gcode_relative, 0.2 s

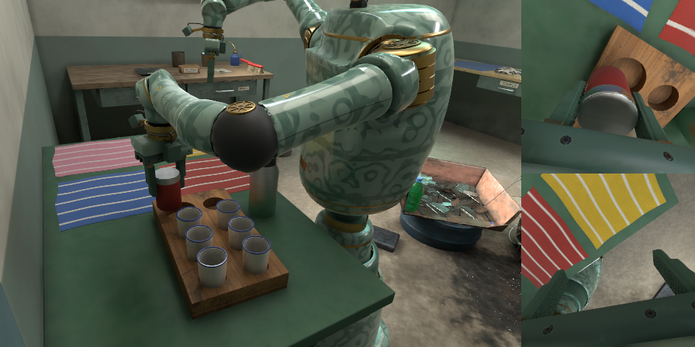R 405 -389 1062, 5 0 -100, 0 -100 0, 110. L 495 127 917, 0 0 -100, -81 -58 0, 57. Base. Camera 383 805 1297, -13 -88 -45, -99 11 6

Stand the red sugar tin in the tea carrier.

T2 G91 G1 X-34.4 Y-15.1 Z-0.3 A0.0 B0.0 C-0.2 S51.1
